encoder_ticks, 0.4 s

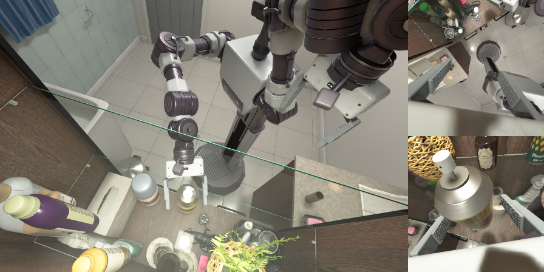R joints 110 -13 -98 74 -33 0 118, 531 350 28, 29 76 -59, 93 -36 0, 104. L joints 166 -18 116 85 -56 115 63, 261 362 323, 0 0 -100, 0 -100 0, 104. Torso joints 855. Camera 591 450 631, -31 -41 -86, -88 47 10
3303,1899,931,2888,1677,2045,3394,104,3936,1843,3369,3019,1408,3356,2765,104,855

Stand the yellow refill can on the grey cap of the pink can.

3303,1899,932,2888,1676,2045,3394,65,3936,1844,3369,3019,1408,3356,2765,104,855
